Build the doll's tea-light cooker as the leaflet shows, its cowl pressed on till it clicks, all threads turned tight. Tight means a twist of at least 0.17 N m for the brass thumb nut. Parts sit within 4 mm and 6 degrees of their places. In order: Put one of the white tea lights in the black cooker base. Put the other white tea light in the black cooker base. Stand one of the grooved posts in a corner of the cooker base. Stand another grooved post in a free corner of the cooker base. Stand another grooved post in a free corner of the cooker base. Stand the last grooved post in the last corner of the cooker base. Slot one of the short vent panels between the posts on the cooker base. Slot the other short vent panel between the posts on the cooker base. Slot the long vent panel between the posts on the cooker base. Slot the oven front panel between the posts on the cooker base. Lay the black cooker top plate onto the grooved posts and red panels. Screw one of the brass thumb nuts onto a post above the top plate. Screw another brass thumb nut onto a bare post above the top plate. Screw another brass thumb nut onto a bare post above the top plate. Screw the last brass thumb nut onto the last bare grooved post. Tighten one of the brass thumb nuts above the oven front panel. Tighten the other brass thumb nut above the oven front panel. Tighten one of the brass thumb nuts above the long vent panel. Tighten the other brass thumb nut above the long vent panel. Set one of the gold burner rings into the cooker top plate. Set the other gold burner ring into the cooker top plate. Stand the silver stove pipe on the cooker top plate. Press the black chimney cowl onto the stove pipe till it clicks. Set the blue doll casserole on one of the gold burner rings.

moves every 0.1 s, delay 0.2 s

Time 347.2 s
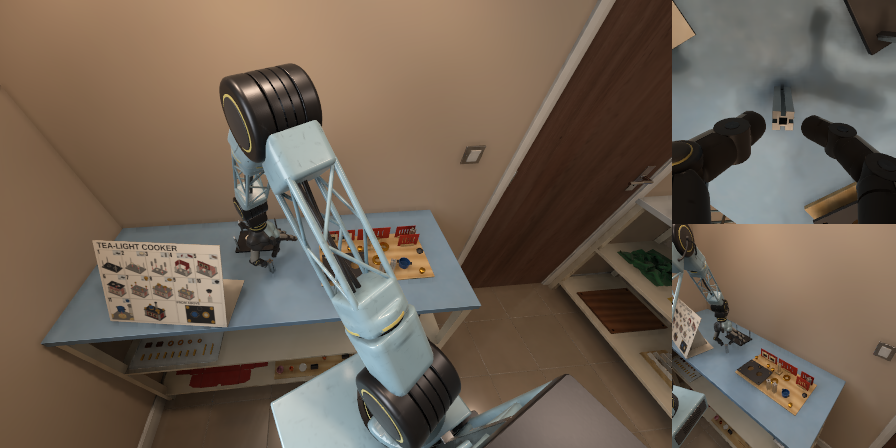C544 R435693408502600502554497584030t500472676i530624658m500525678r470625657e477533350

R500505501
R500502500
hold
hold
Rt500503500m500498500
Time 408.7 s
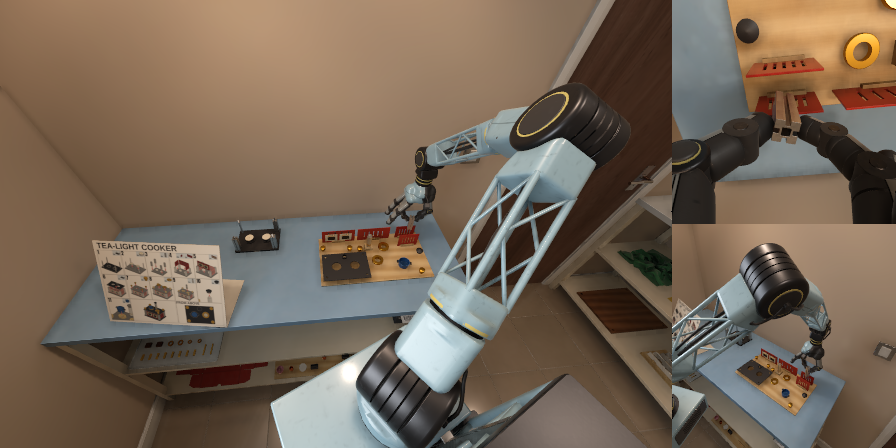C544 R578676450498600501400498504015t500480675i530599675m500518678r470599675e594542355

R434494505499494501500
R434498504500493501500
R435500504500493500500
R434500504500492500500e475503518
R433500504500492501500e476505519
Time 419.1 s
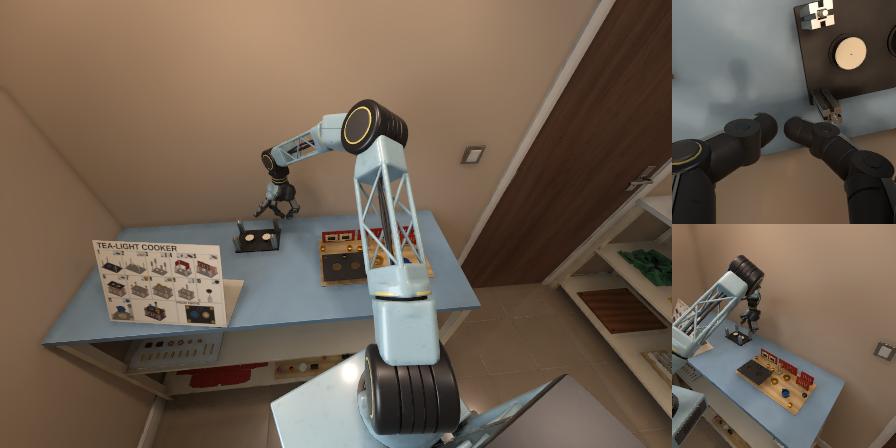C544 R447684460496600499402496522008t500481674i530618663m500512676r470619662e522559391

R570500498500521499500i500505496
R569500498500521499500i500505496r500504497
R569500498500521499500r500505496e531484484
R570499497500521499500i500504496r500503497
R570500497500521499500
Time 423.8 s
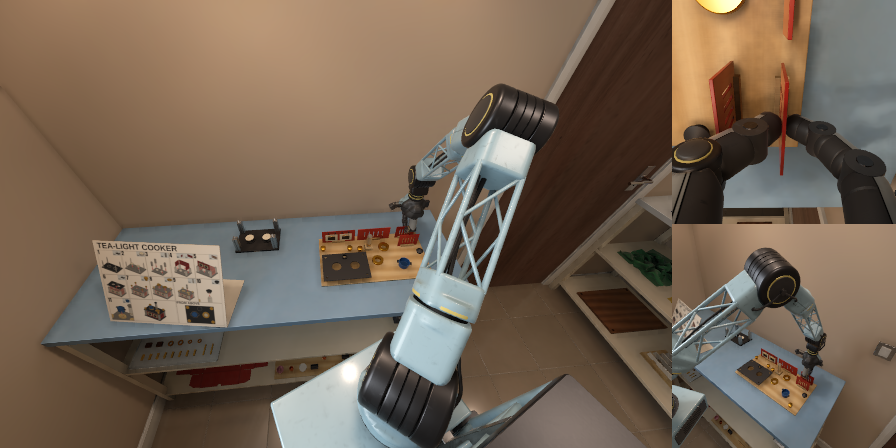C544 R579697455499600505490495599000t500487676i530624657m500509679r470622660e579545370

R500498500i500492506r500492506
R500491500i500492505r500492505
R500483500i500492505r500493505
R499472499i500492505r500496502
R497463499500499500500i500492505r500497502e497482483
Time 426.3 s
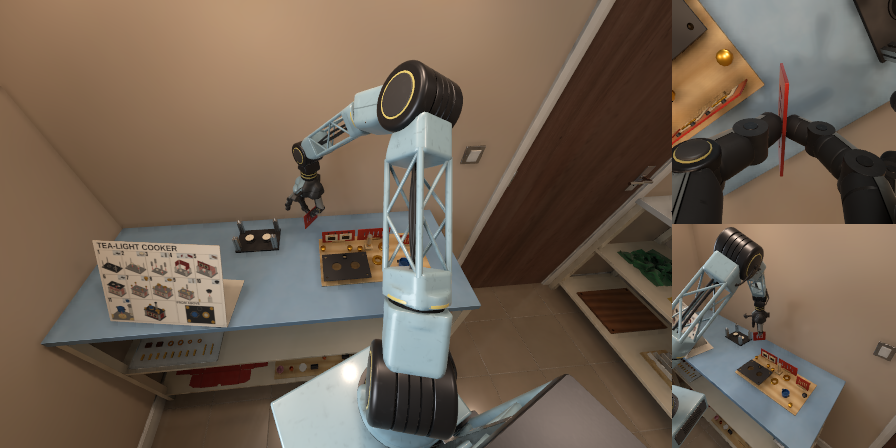C544 R470672452495600503414494551000t500488675i530595676m500508678r470603673e536539376

R433499498500483501500
R433500499501484501500
R433500498501484500500
R434500497500485500500e461527512
R438500498500487501500e462527511
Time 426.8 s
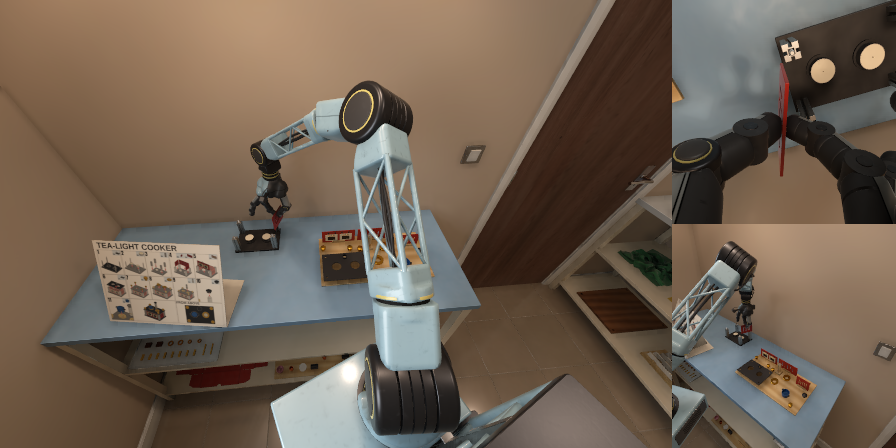C544 R435672451494600501403494521000t500488675i530595676m500508678r470603673e518549384

R444500499501489501500e464525507
R451499498501491501500e466522504
R457500498501492501500e469520502
R465501499500494501500e474517501
R473502499500495500500e479516501
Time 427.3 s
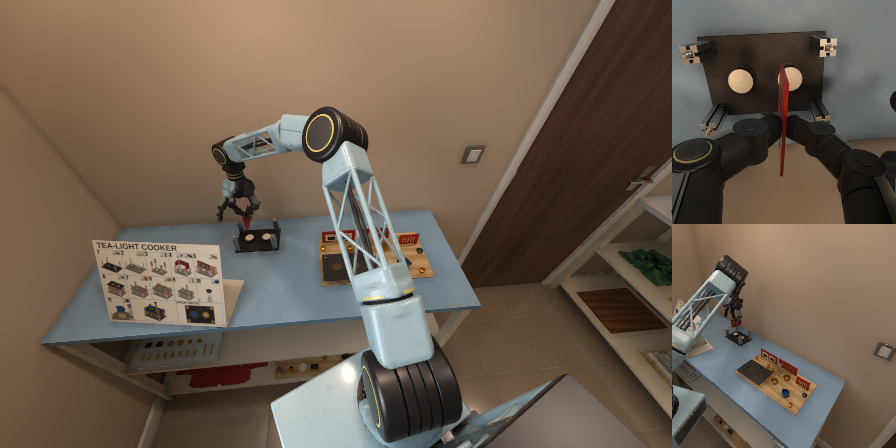C544 R404672450494600500400494499000t500488675i530595676m500508678r470603673e499563389

R484505499
R493507500
R499506501501500501500
R500503500
hold
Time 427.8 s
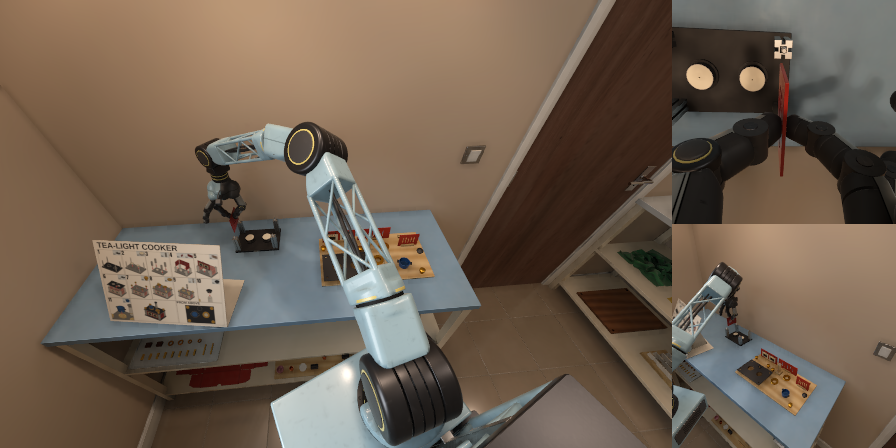C544 R392674449494600499401494492000t500488675i530595676m500508678r470603673e489571389

hold
hold
R500500499
R500500497
R500501496500500501500
R500501496
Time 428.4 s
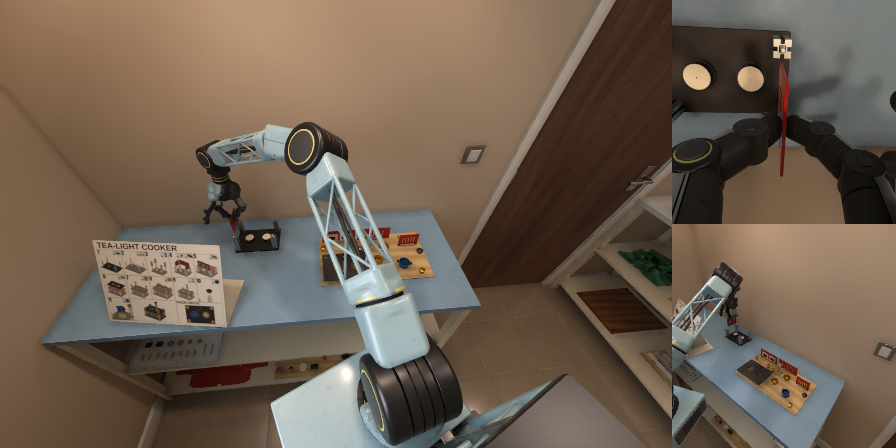C544 R392675449493600500401493492000t500488675i530595676m500508678r470603673e489570389

hold
R500501499
R500503499
R500506500
R500507500
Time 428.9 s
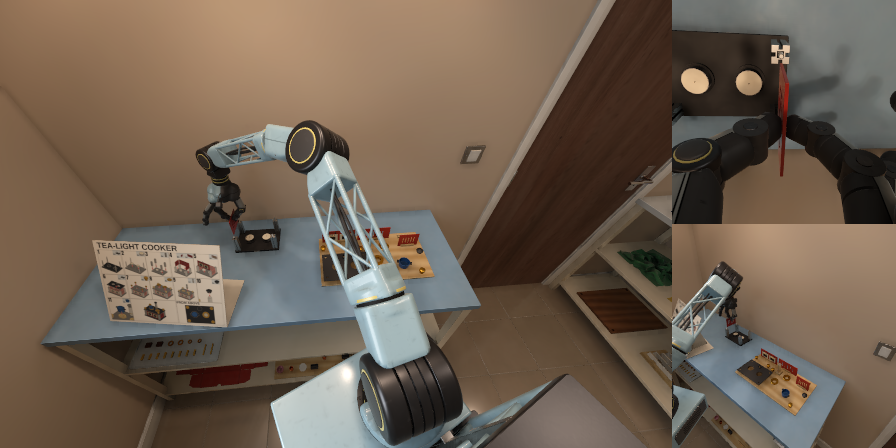C544 R391675448492600500401492492000t500488675i530595676m500508678r470603673e490569389

R500507500
R500505500
R500504500
R500503500
R501503500
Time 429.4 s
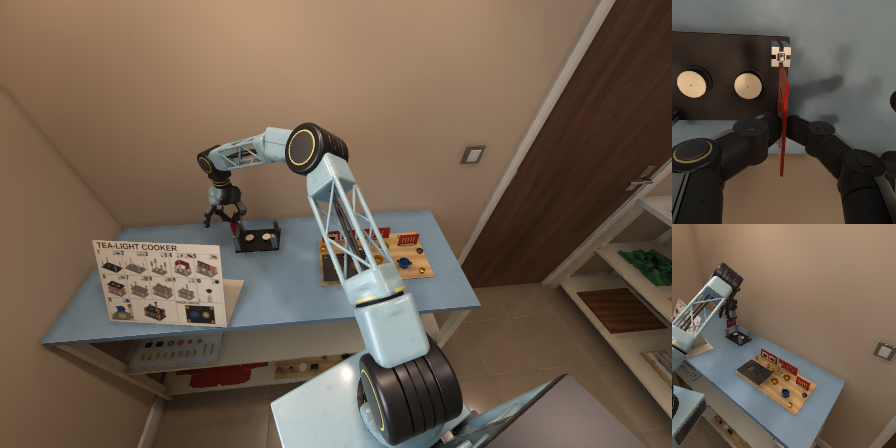C544 R391679448492600500401492492000t500488675i530595676m500508678r470603673e489571390

hold
hold
R500500500
hold
R500501499
R500505499
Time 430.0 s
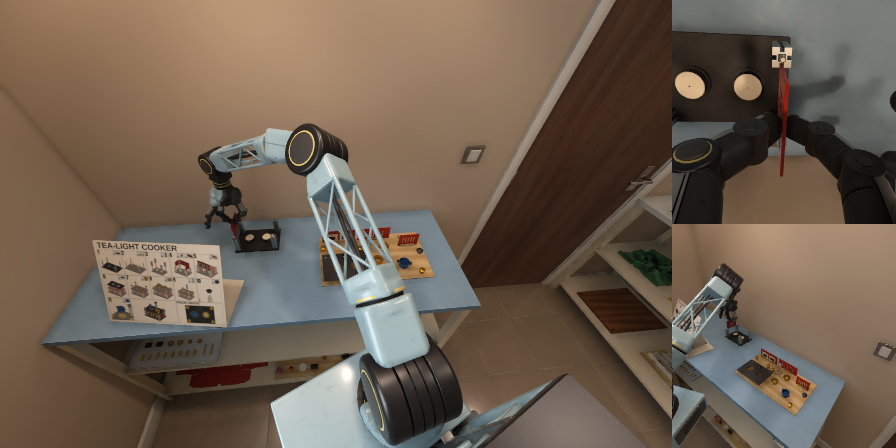C544 R392680448492600500401492492000t500488675i530595676m500508678r470603673e489571390

R500510500
R500516500
R500520500
R500522500
R500521500
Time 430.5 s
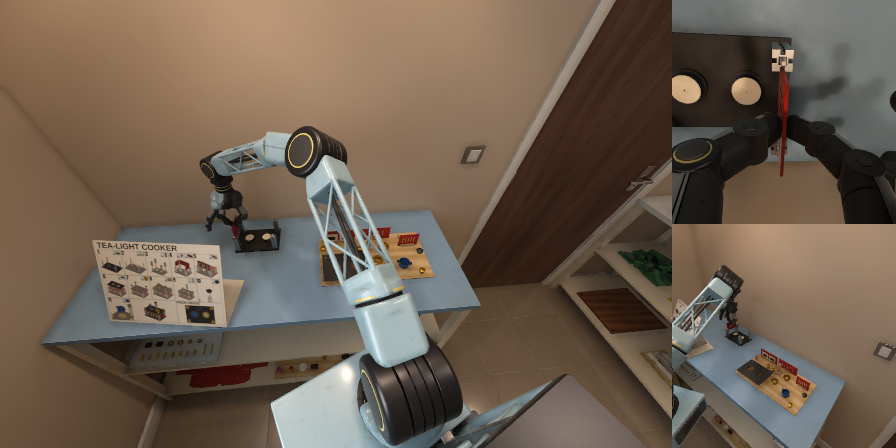C544 R391685448492600500401492492000t500488675i530595676m500508678r470603673e489573390

R500518500t500513494m500481491
R500515500
R500510500
R501506500
R501503500
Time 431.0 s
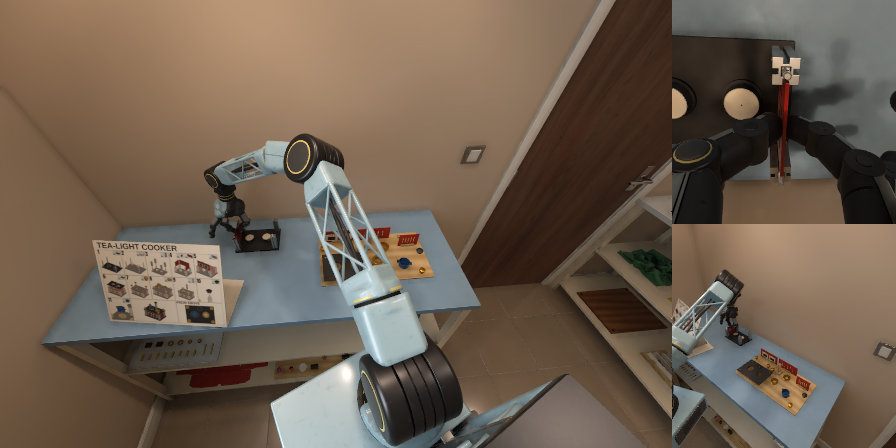C544 R391695448492600500401492492000t500488675i530595676m500508678r470603673e487578392

R501502500
hold
R500500500
hold
hold
Rt500506497m500490496r500503498
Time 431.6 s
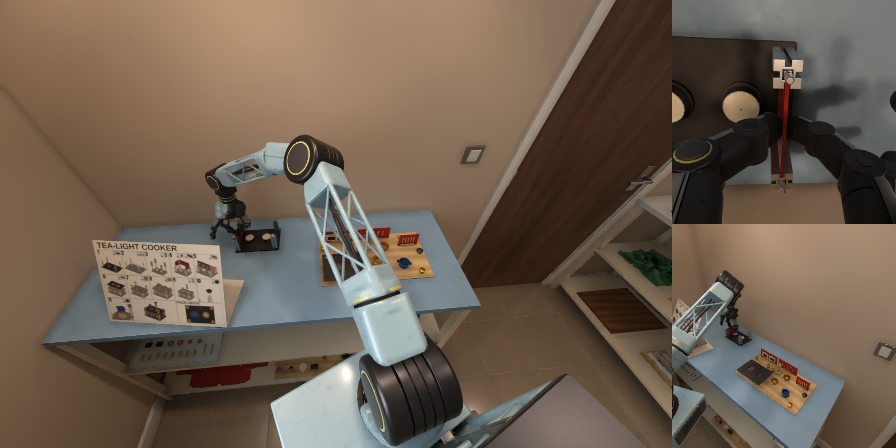C544 R391696448492600500401492492000t500488675i530595676m500508678r470603673e487579392

Rt500499500m500499500r500501500
Rm500501500
R500499500
R500494500t500500499m500501499r500500501
R500487500t500499500i500502499e504495499
R500478500t500495500i500505498m500506500r500503498e506491498
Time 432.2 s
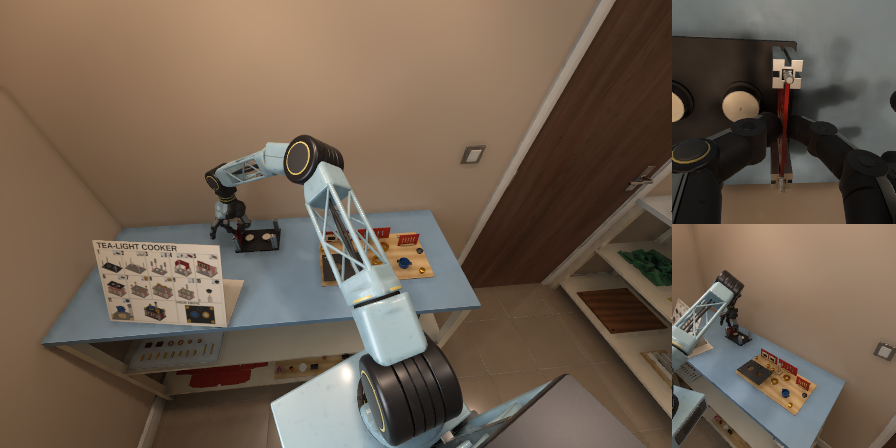C544 R391696448492600500401492492001t500486676i530595676m500510678r470603673e487579392

R501474500t500491500i500515492m500508500r500512492
R500475499t500493500i500517490r500511493
R500481499t500497500i500516490r500515489
R500489500i500512491r500508493
Ri500509493r500507494
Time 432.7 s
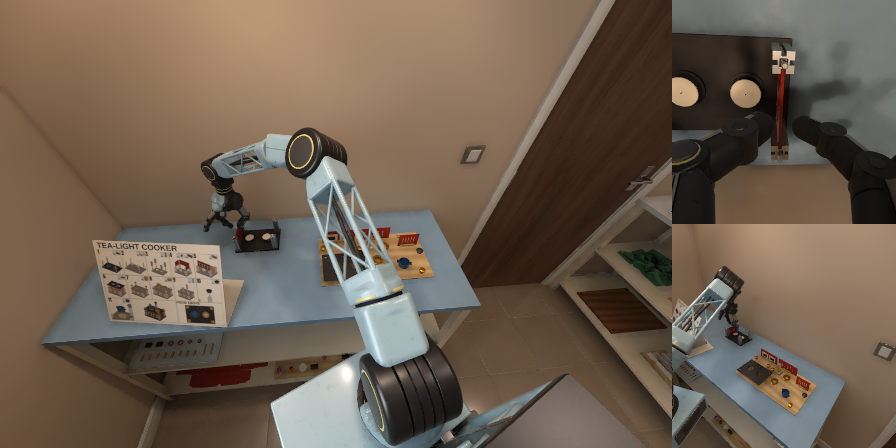C544 R391685448492600500401492492016t500479675i530610668m500518678r470612668e489574391

Ri500507495r500508493
Ri500506496
R501500500
R509500500500501500500i500501499
R518500499500503500500
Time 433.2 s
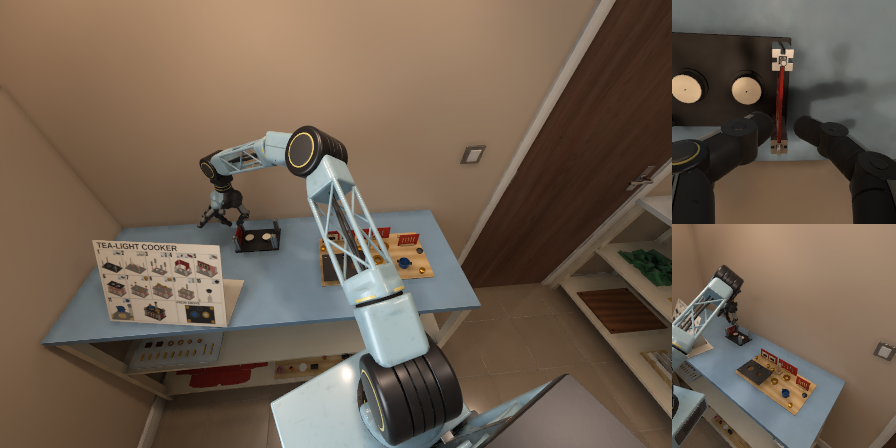C544 R392683448492600500401492492017t500479675i530624657m500519678r470624658e489573391

R529499499500505500500
R538499499500506500500i500503497
R548500499500508500500e536476498
R556500499500511500500e540474496
R562499498500513500500e542472493
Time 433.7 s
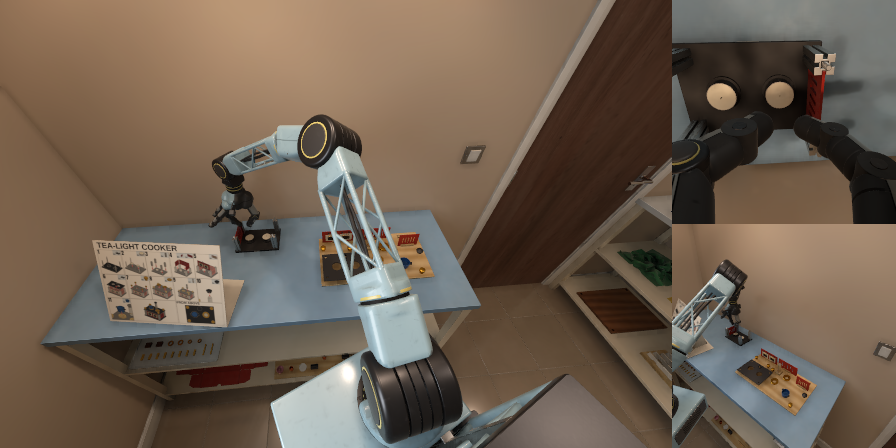C544 R402683447492600500400492498017t500479675i530622660m500519678r470624657e497567390

R564499497500514500500
R566500498499515500500
R567500498499516500500
R566500498499517500500
R565499498499517499500e534479485
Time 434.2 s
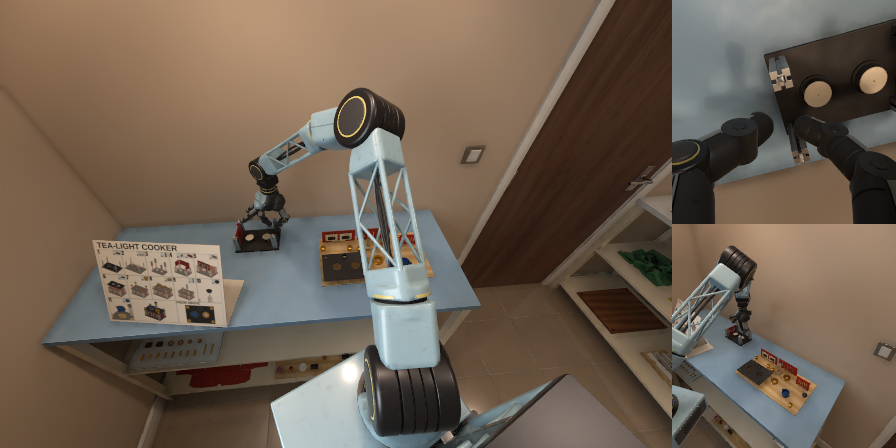C544 R437683446492600503403491524017t500479675i530622659m500519678r470624657e518552386

R565500498499517499500e533481485
R566500498500517500500e531482484
R566500497500518500500
R565500497500518500500
R565500498499518500500
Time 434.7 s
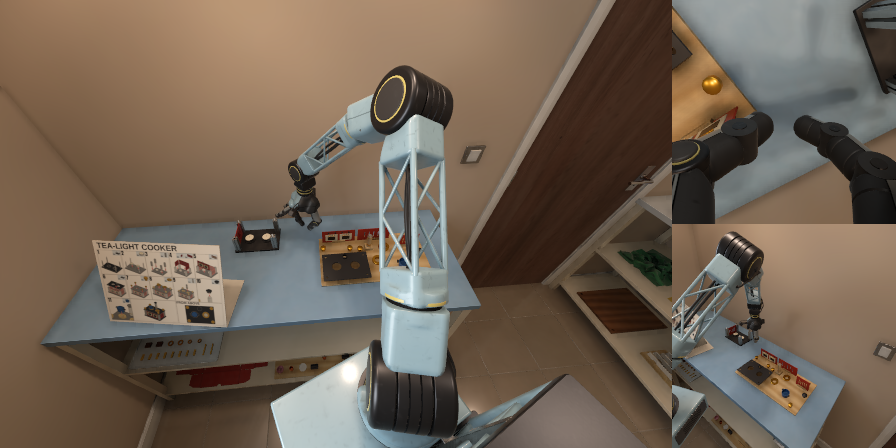C544 R471683445493600505415491552017t500479675i530622659m500519678r470624657e535540377

R565500498499518499500
R566499498500518499500
R565500498500518500500e526491485
R565500498500517500500e528494486
R566500498499517500500
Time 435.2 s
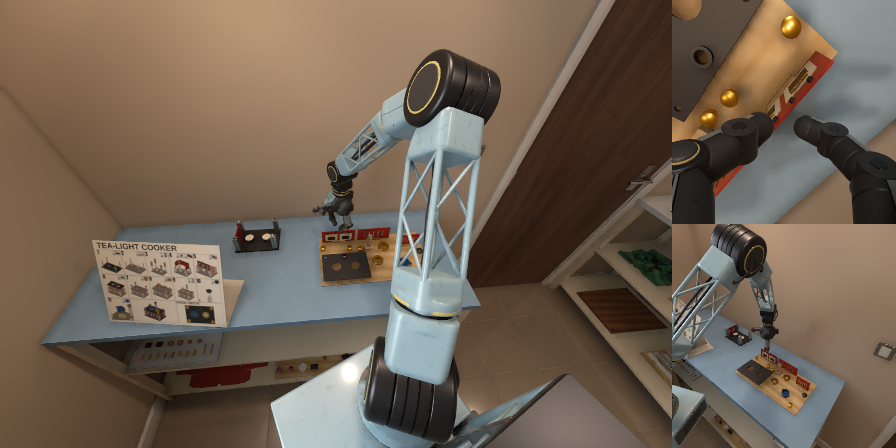C544 R502683444495600507434491575017t500479675i530622659m500519678r470624657e548533368

R565500498500517500500
R565500498500516499500
R565500498500515499500
R564500498500515500500
R559499498500513500500
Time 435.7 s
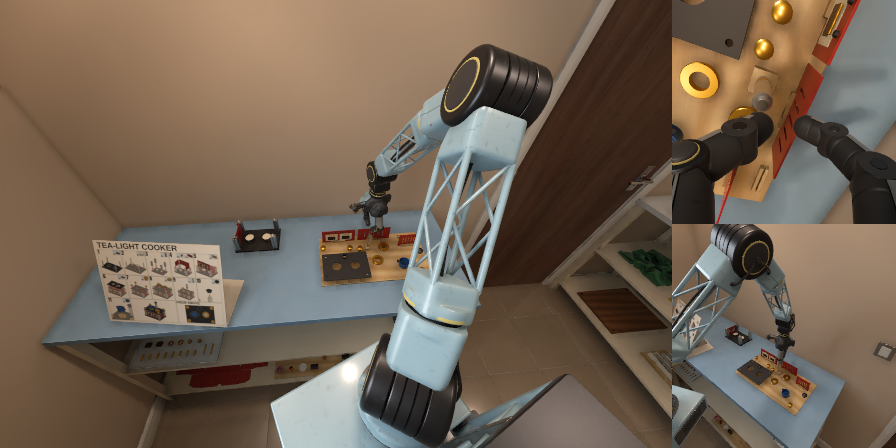C544 R540683443497600508462491592017t500479675i530622659m500519678r470624657e561530361

R555499498500511499500e522502492
R547500498500509499500
R541501498500508500500
R534500499500506500500
R528500500500505500500
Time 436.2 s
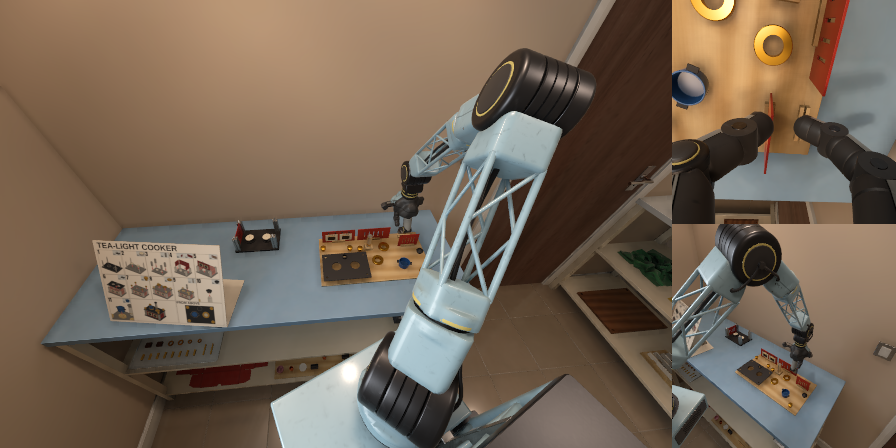C544 R568683442498600509482491598017t500479675i530622659m500519678r470624657e573530356

R520501499500504499500
R514501499
R507501500
R502500500500500500500
R500500500
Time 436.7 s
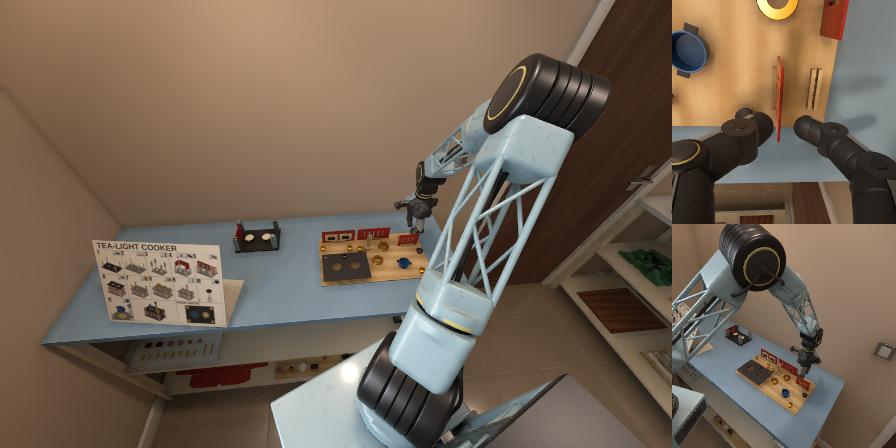C544 R580684442499600509489491599017t500479675i530622659m500519678r470624657e578532355

hold
R500501500
R500506500
R499512500
R499518500499500500500
R500522500
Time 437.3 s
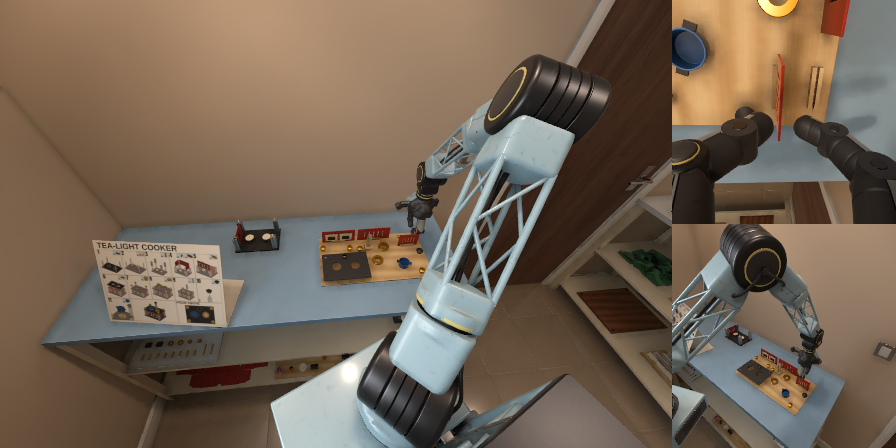C544 R580685442499600509489491599017t500479675i530622659m500519678r470624657e578532355

R500521501499500500500
R500518501499500500500
R499513500
R500509499
R500504499
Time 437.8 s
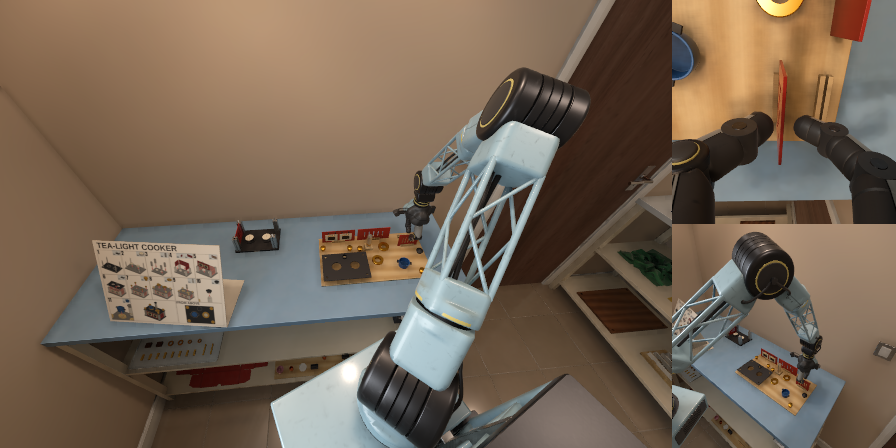C544 R580695442499600507489493599017t500479675i530622659m500519678r470624657e579538361

hold
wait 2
Rt500503500i500502498m500497500
Rt500504500m500495500
Rt500504500
Rt500504500i500503497m500495500
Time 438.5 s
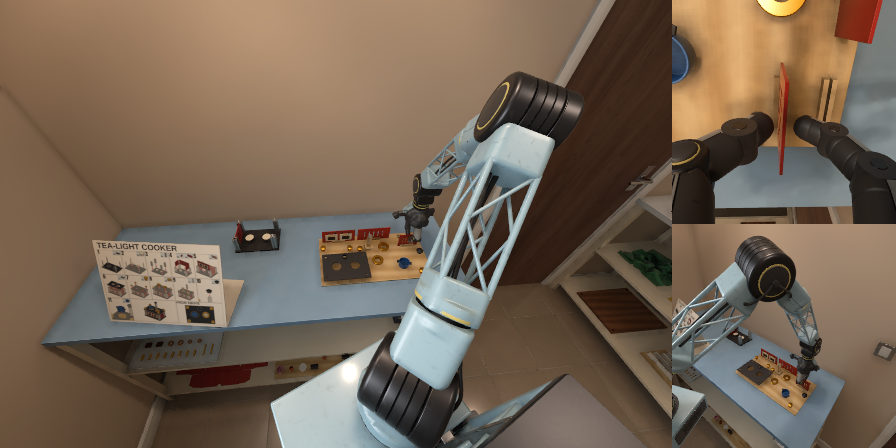C544 R580697442499600507489493599016t500479675i530622659m500518678r470624657e579539363

Rt500504500m500495500
Rt500504500m500495500
Rt500504500m500495500
Rt500504500m500496500
Rt500501499m500496498
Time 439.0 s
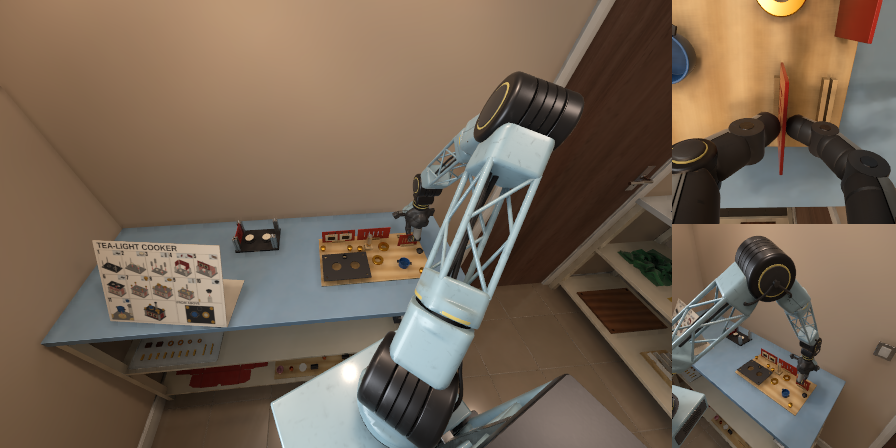C544 R580697442499600507489493599002t500485675i530621660m500511678r470624657e580539363

Rt500506497i500501499m500488494r500495504
Rt500511495i500497503m500481490r500493506
Rt500512494i500493505m500481490r500492506
Rt500512495i500492506r500492506
Ri500492506r500492506
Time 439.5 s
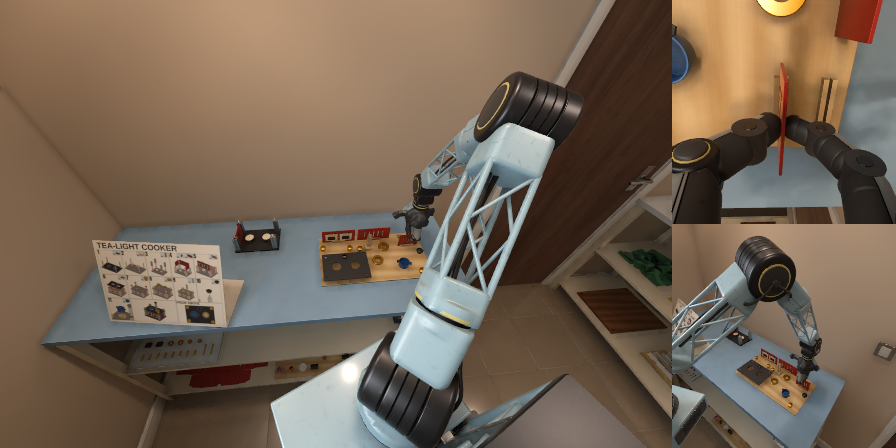C544 R580697442499600507489493599000t500487675i530619662m500508677r470621660e580539363

R500499500i500492505r500492505
R500492500i500494504r500492505
R499483500r500492505
R496473499500499499500i500496502r500492505
R490466500500498500500i500497502r500492505e494483483
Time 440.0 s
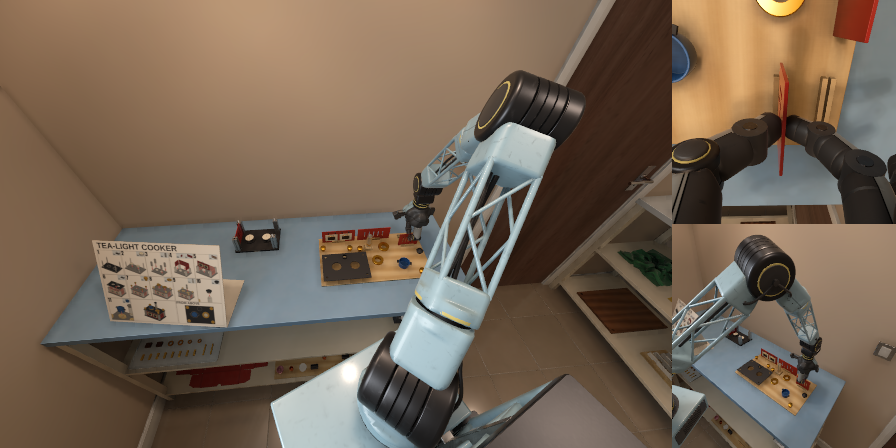C544 R580696442499600507489493599000t500487675i530607671m500508677r470608669e579539362

R478462502499494500500i500497501r500493504e491482483
R468462502499490500500i500497501
R457470503500488500500
R451478503500487500500i500496502
R448486504499485500500i500495502
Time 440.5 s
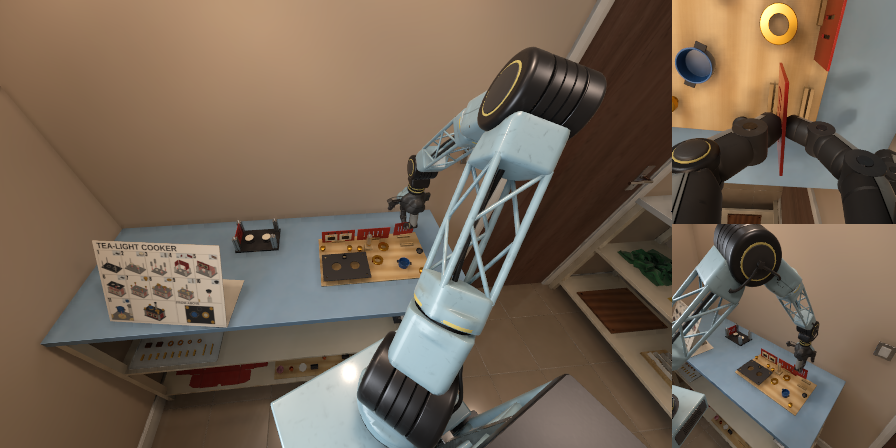C544 R570677443499600506479494598000t500487675i530601673m500508677r470597676e574530354

R446491505499484500500
R445496504500484501500i500496502e487501508
R445498504500484501500e489503509
R446499504500483500500e488504512
R446500504500482500500e486505513
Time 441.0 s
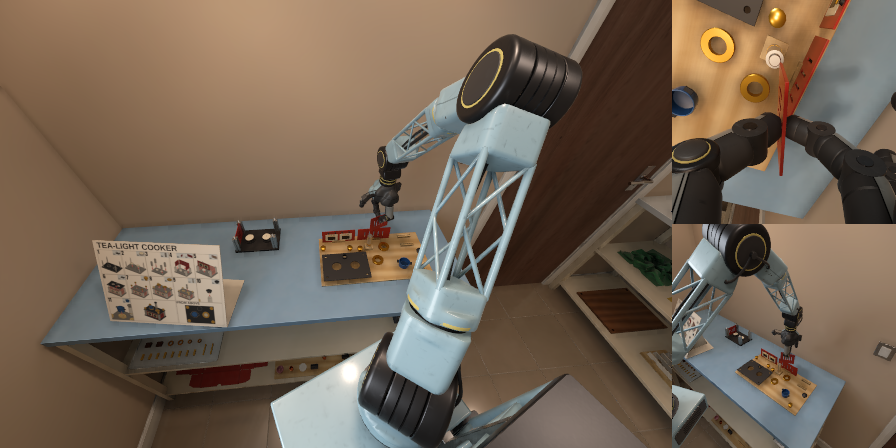C544 R542672445497600506453494588000t500487675i530595676m500508677r470597676e565526355

R445500504500482501500e486506514
R445500504500482501500e485508515
R445499505500482500500e485509515
R445500504500481500500e484510516
R445500504500481501500e483511517
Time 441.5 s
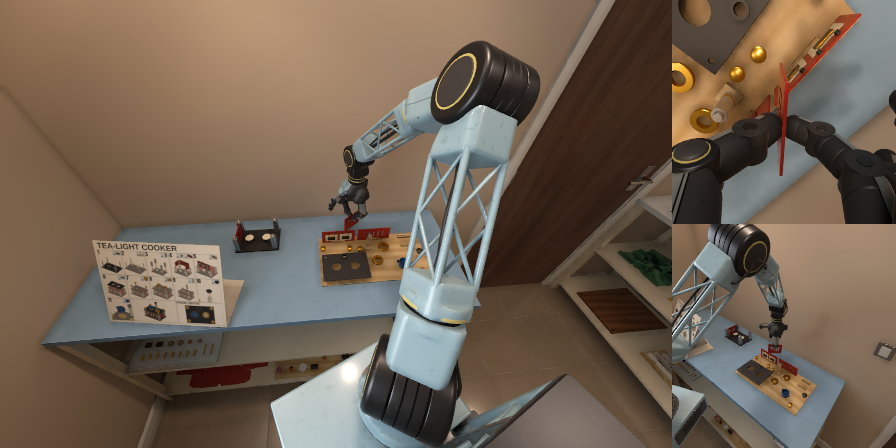C544 R514672447496600504428494569000t500487675i530595677m500508677r470597676e557529362

R446499504500482501500e483511517
R445500503500482500500e482513518
R445500504500482500500
R445500504501482501500
R446500504501483501500
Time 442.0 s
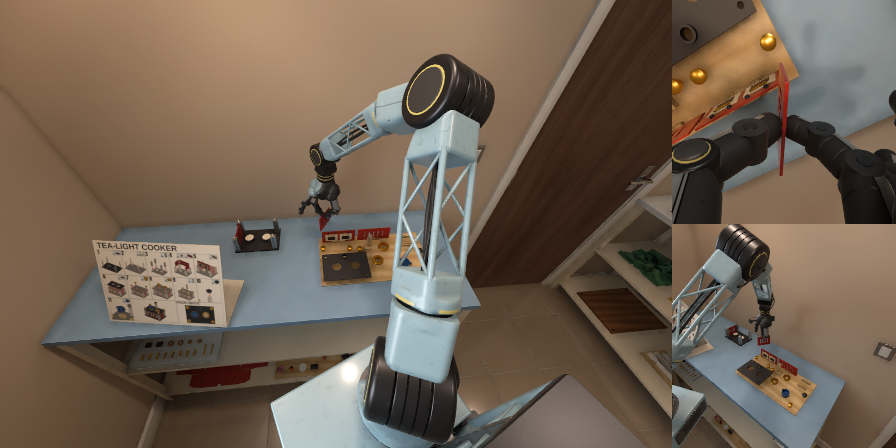C544 R485672449495600502409494541000t500487675i530595677m500508677r470597676e548535371

R445500504500484500500
R445500504500485500500
R446500504500485500500e474520517
R449499504501486501500e475520516
R453499504501488501500e475518514
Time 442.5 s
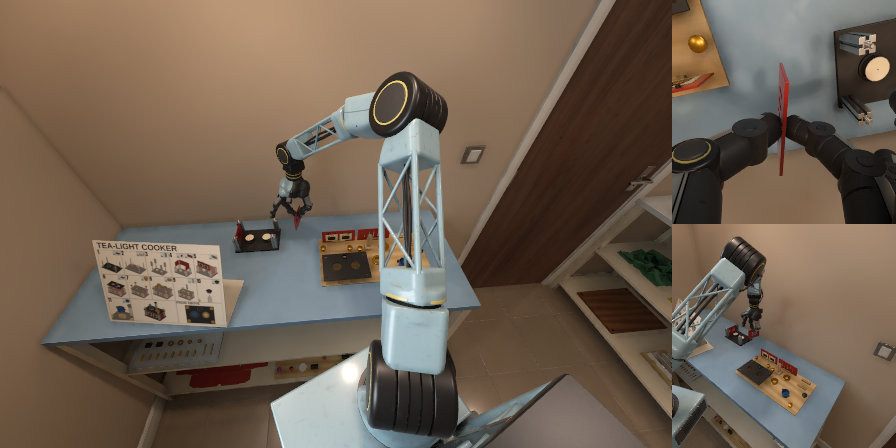C544 R457672451494600501401494512000t500487675i530594677m500508677r470597676e536544380

R459500503500491500500e476516511
R466502502500493500500
R473503501501494501500
R483506501501496501500
R492506500
